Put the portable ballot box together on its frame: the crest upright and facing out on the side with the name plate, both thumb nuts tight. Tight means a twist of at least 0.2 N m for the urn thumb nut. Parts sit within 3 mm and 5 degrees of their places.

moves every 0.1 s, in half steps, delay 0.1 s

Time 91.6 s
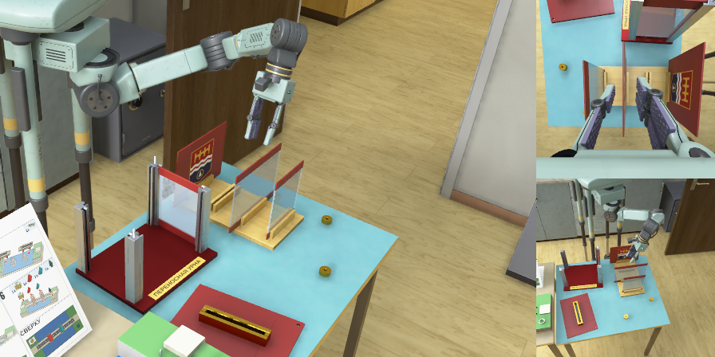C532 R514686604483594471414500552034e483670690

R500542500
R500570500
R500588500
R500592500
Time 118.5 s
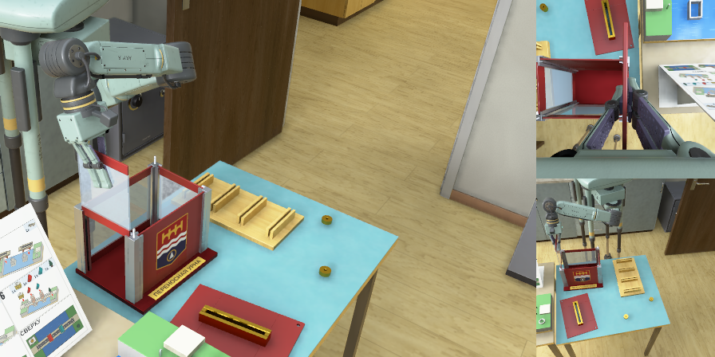C532 R435678528531593480444501417003e459650614

R503558497503500503500
R502572500
R502584500
R500590500
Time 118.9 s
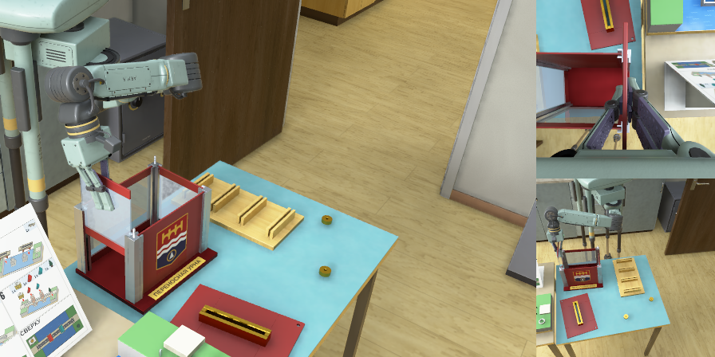C532 R436692527529594481444501417003e463656613

R500592500e524546497
R500584500
R500576500
R500548500
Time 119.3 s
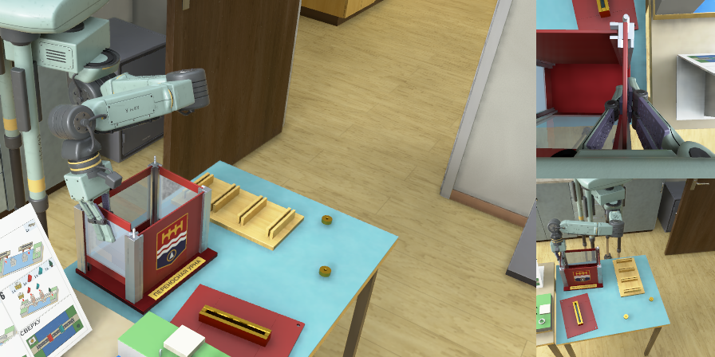C532 R436712527529594481444501417003e468665613

R500528502500500500510
R500512502
hold
R498500500
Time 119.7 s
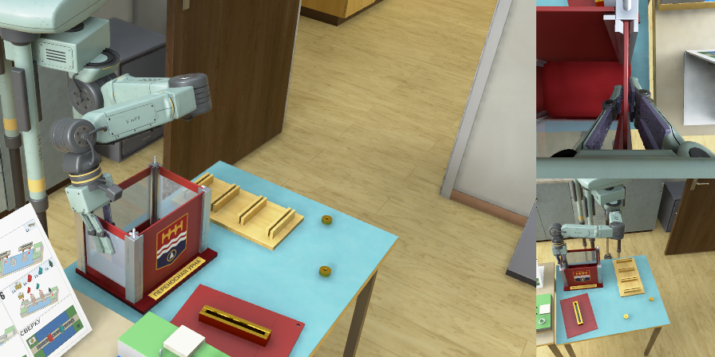C532 R436718527529594481444501417009e469668613

hold
R500500500
hold
hold
R500478500
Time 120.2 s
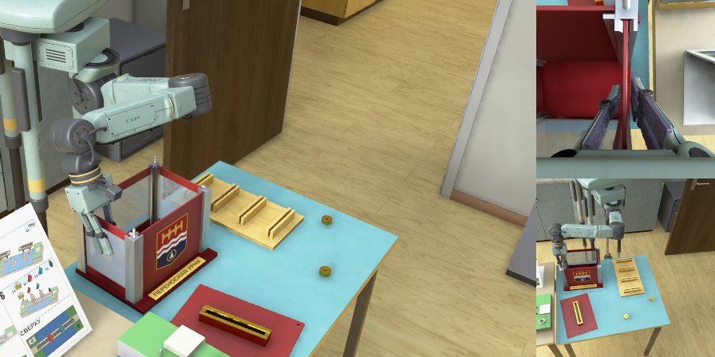C532 R436718527529594481444501417016e469668613

R500450500
R500422500
R500402500
R500396498
